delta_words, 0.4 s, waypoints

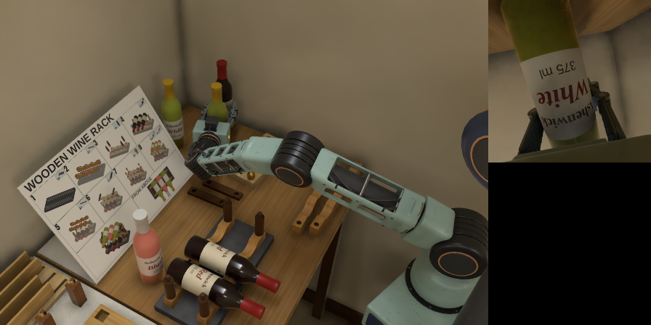R -61 963 1203, 16 12 98, -99 1 16, 57. Base. Camera 1070, 0 71 71, 100 0 0

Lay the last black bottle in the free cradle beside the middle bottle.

R right 2 up 148 near 4 tipaway 1 close 11 B500500500
